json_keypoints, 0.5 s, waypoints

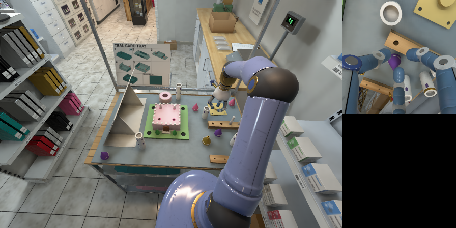R 572 -97 167, 1 0 -100, -5 -100 0, 27, tips 0 -22 147, 18 10 147, -18 10 147. Base. Camera 17 153 758, 64 2 -77, 3 -100 0
{"arm": {"points": [570.4, -97.2, 287.1, 572.8, -73.8, 167.1, 570.5, -120.4, 167.1], "thumb": [0.0, -21.8, 146.8], "index": [18.4, 10.4, 146.9], "middle": [-18.3, 10.4, 146.9]}, "base": [0.0, 0.0, 0.000]}

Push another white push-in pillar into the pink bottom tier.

{"arm": {"points": [548.6, -203.4, 279.6, 549.1, -181.0, 159.4, 548.6, -227.8, 159.8], "thumb": [0.0, -21.9, 146.8], "index": [18.8, 10.5, 147.1], "middle": [-17.7, 10.0, 146.5]}}
